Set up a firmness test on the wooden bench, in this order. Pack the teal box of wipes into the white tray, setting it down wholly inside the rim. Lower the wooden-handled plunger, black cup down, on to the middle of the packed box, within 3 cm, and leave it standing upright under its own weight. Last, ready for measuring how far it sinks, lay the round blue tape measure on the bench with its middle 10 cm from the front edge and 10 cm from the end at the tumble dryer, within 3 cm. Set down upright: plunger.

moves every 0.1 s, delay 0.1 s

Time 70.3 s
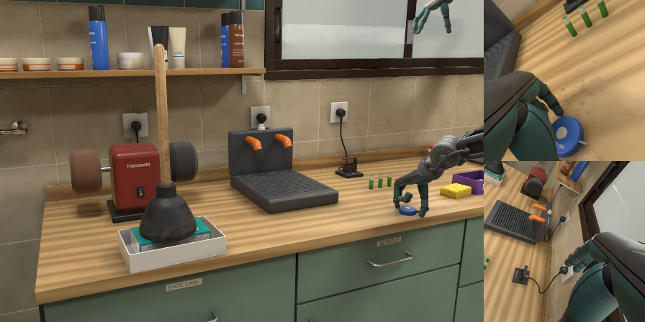C514 R681471663500600500400500495096t515488623i521606624m504606625r487607622e782431713 L624606547500600500555500417043t514494621i515415620m506457574r490460566e697518472

L500504500t501495491i500504492
L500503500t501494492i500505493
L500504500t501494492i501505494
L500505500t501495495i501505497
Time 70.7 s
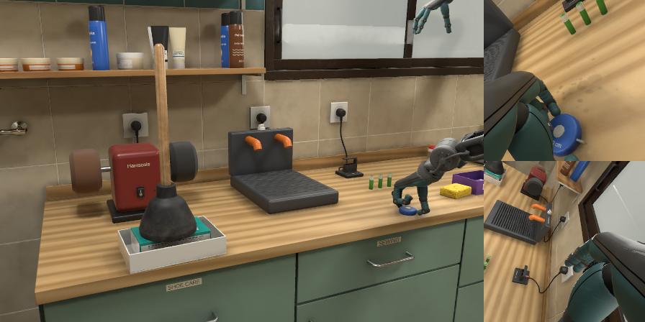C514 R681471663500600500400500495096t515488623i521606624m504606625r487607622e782431713 L624608547500600500555500417033t516487610i516421610m506457574r490460566e697519473

L500505500t500496498
L500504500t500495499i500505500
Lt500497500i500503500m500500499
Lt500493499i501506498m500500497r500500497
Lt500490498i501510497
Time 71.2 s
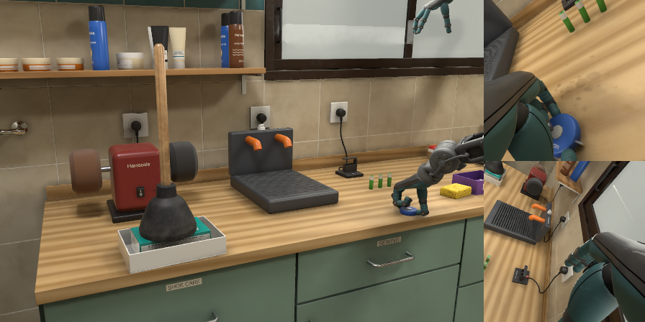C514 R681471663500600500400500495096t515488623i521606624m504606625r487607622e782431713 L624609547500600500555500417028t516483607i516424608m506457574r490460566e697520473

Lm500500497r500500497
Lm500500497r500500497
Lm500500497
Lm500500497r500500497
